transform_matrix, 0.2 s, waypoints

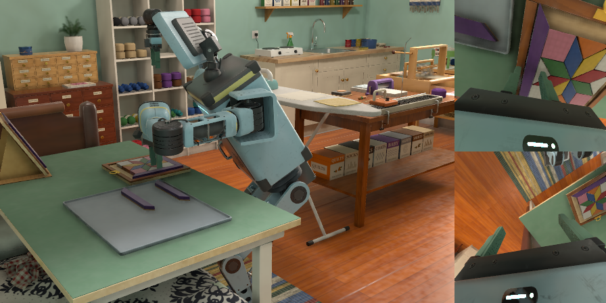R 293 -403 1196, 0 0 -100, 0 100 0, 110. L 383 67 874, 0 0 -100, 34 -94 0, 37. Base. Camera 646 1889 1455, -28 -92 -28, -96 29 -1
right matrix: -1.000 0.000 0.001 0.293 0.000 1.000 0.000 -0.403 -0.001 0.000 -1.000 1.196; gripper: 0.110
left matrix: 0.941 0.339 -0.001 0.383 0.339 -0.941 0.001 0.067 -0.001 -0.001 -1.000 0.874; gripper: 0.037
base: 0.000 0.000 0.000

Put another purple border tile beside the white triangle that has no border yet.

right matrix: -1.000 0.000 0.002 0.293 0.000 1.000 0.000 -0.403 -0.002 0.000 -1.000 1.196
left matrix: 0.896 0.444 -0.001 0.382 0.444 -0.896 0.001 0.081 -0.001 -0.001 -1.000 0.888
